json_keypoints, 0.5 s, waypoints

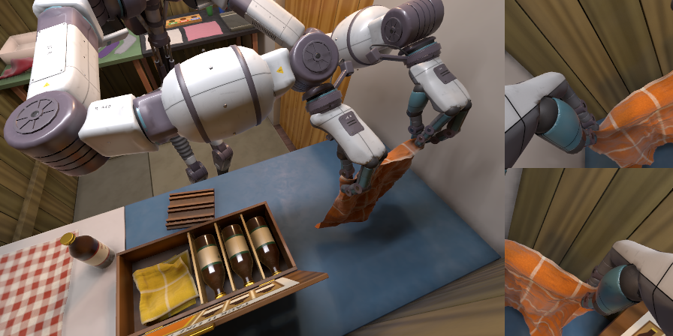R 832 -63 302, 17 -4 -99, 96 -24 17, 0, tips 21 52 154, 30 66 156, 5 61 154. L 889 152 310, 18 -4 -98, -95 25 -19, 0, tips 20 -46 154, 31 -60 154, 6 -62 153. Base. Camera 898 -389 717, -47 40 -79, 70 71 -6
{"right": {"points": [811.6, -58.4, 420.4, 822.2, -60.3, 300.4, 841.3, -65.0, 303.9], "thumb": [21.2, 52.2, 153.7], "index": [29.8, 65.7, 155.7], "middle": [4.7, 61.3, 154.3]}, "left": {"points": [867.1, 157.3, 427.5, 879.7, 154.5, 307.7, 898.7, 149.5, 311.5], "thumb": [19.5, -45.5, 153.5], "index": [30.9, -59.5, 154.0], "middle": [6.1, -61.7, 153.3]}, "base": [0.0, 0.0, 0.000]}

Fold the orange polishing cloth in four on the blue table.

{"right": {"points": [769.0, -50.7, 352.9, 779.4, -52.6, 232.9, 798.7, -57.4, 236.4], "thumb": [25.3, 83.1, 140.3], "index": [28.4, 43.0, 145.7], "middle": [6.4, 51.9, 149.4]}, "left": {"points": [826.9, 170.8, 360.0, 839.4, 168.1, 240.3, 858.4, 163.1, 244.0], "thumb": [25.4, -77.3, 140.3], "index": [28.0, -40.6, 145.4], "middle": [6.7, -53.5, 148.9]}, "base": [-0.5, 0.4, 0.000]}
